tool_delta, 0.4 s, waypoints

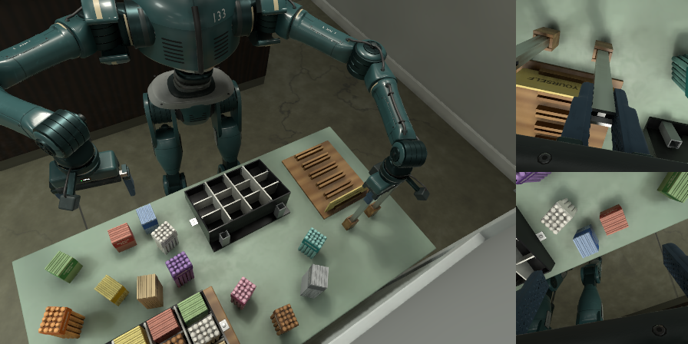R -270 633 328, 0 100 0, -95 0 -32, 110. L 404 757 430, 0 100 0, -85 0 -52, 18. Base. Camera 957, 9 83 54, 99 -10 0

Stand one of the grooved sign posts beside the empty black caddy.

L499503440500500500491 B500500500
